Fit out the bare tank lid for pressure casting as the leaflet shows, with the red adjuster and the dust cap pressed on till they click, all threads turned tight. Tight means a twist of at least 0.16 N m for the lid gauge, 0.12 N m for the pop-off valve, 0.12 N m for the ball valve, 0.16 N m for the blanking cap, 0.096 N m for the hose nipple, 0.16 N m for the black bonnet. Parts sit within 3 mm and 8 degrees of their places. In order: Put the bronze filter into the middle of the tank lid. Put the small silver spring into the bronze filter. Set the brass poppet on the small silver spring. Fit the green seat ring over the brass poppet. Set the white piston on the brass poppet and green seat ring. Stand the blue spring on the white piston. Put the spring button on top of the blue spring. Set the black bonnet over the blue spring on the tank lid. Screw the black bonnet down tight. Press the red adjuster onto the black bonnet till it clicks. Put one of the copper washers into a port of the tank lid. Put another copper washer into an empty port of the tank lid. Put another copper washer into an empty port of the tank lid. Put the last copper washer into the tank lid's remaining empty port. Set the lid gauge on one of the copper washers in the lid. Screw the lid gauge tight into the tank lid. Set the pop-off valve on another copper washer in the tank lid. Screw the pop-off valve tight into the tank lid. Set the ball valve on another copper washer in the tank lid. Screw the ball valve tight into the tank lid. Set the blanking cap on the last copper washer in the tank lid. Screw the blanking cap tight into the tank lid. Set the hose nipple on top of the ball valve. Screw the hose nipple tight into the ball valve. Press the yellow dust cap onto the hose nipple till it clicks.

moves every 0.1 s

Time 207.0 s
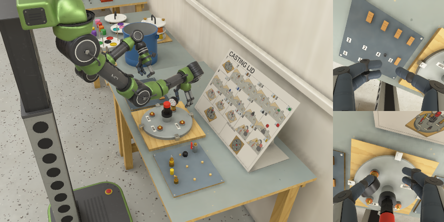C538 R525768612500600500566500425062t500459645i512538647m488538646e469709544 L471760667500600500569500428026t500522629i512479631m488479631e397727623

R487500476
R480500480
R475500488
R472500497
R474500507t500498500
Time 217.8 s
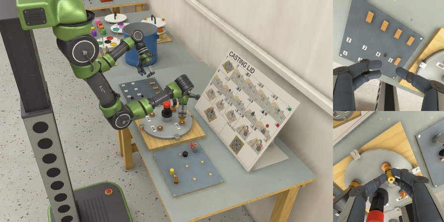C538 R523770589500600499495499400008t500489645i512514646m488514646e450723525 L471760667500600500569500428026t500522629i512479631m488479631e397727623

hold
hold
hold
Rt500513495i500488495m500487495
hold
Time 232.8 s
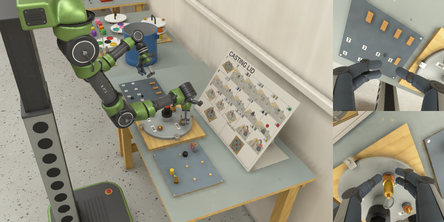C538 R527780589500600500495500400029t500477645i512523647m488523647e452722526 L471760667500600500569500428026t500522629i512479631m488479631e397727623

hold
hold
R499500499
hold
hold
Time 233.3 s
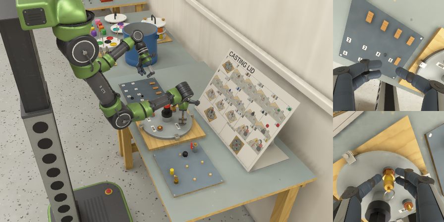C538 R524780590500600500496500400030t500476645i512523647m488523647e450723525 L471760667500600500569500428026t500522629i512479631m488479631e397727623

hold
hold
R498499499
hold
hold
hold
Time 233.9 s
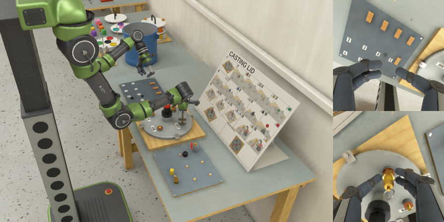C538 R524780590500600500496500400030t500476645i512523647m488523647e450723525 L471760667500600500569500428026t500522629i512479631m488479631e397727623

R499500499500497500500
R499500499500493500500
R500500499500488500500
R500500500500484500500
R499500500500482500500
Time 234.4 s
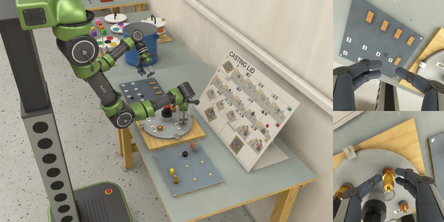C538 R524780590500600500510500400030t500476645i512523647m488523647e452723526 L471760667500600500569500428026t500522629i512479631m488479631e397727623

R499500500500481500500
R499500500500483500500
R499499500500487500500
R499499499501492500500
R499499499
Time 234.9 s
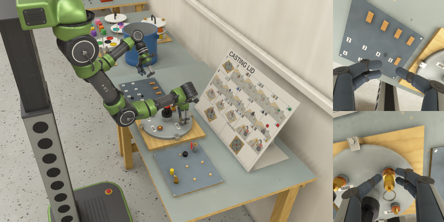C538 R523780590500600500529500404030t500476645i512523647m488523647e455721527 L471760667500600500569500428026t500522629i512479631m488479631e397727623

hold
Rt500504500i500496500m500496500
Rt500505500i500495500m500495500
Rt500505500i500495500m500495500
Rt500505500i500495500m500495500
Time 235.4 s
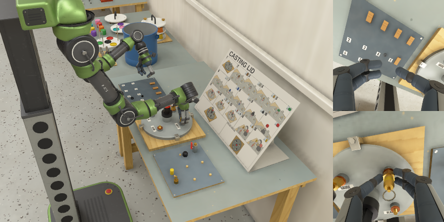C538 R523780590500600501530500405021t500481646i512519647m488518647e455721527 L471760667500600500569500428026t500522629i512479631m488479631e397727623

Rt500505500i500495500m500495500
Rt500501500i500499500m500499500
Rt500514494i500489496m500489496
Rt500528485i500478490m500478490
R499500499500501500500t500536476i500470484m500470484
R499499499500506500500t500535477i500472485m500473485
R499498499500512500500i500472486m500472486
